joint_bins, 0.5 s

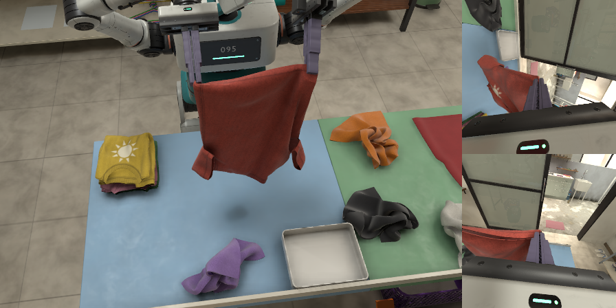R joints 145 30 -87 96 -96 90 -114, 503 -111 468, 89 0 -46, 0 -100 0, 2. L joints 155 37 -101 92 -78 78 -25, 504 144 468, 82 -15 -55, 57 21 79, 3. Torso joints 210. Base. Camera 1194 -113 1115, -60 7 -80, 12 99 -1

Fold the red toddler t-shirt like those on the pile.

123 127 126 117 125 124 118 0 121 121 127 116 125 125 121 0 128 128 128 128
